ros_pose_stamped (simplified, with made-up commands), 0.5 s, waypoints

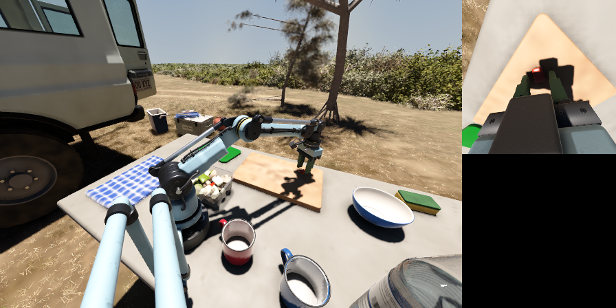R 565 81 50, 0 0 -100, 0 -100 0, 40. Camera 31 -356 489, 30 80 -52, 94 -35 0
pose: {position: {x: 0.5652, y: 0.0810, z: 0.0498}, orientation: {x: -1.000, y: -0.002, z: 0.000, w: 0.000}}
gripper: {position: 0.0404}

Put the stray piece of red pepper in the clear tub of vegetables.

pose: {position: {x: 0.5648, y: 0.0812, z: 0.0375}, orientation: {x: -1.000, y: -0.006, z: 0.000, w: 0.000}}
gripper: {position: 0.0344}
